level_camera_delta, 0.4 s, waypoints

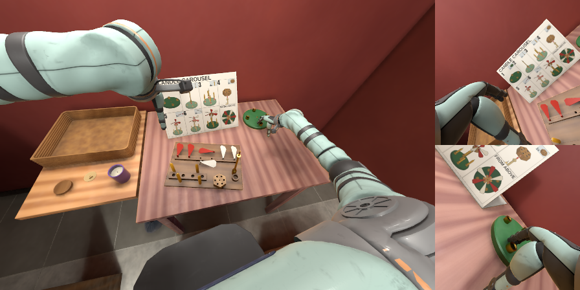R 281 580 561, -3 100 9, -40 -10 91, 81, tips 13 -10 103, 17 89 104, 3 91 105. L -143 270 306, 0 100 0, 35 0 -94, 81, tips 13 10 103, 18 -89 104, 3 -90 105. Camera 605, 3 80 60, 100 -4 0

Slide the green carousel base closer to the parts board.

R540499419499499500500t500500500i499499500m500499500 L500500500500500500500
